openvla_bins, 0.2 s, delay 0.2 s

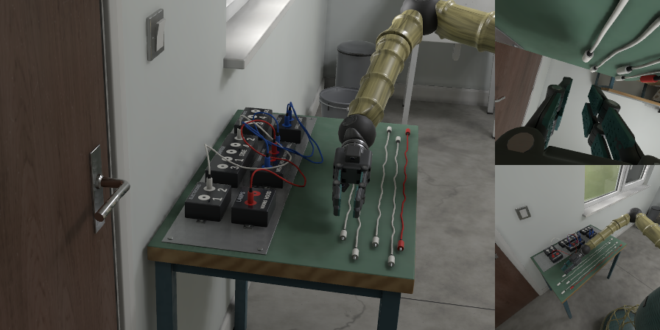R 209 79 1641, -19 66 -73, 98 10 -17, 28. Camera 802, 2 -92 -40

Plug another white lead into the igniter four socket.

128 128 128 128 128 128 63
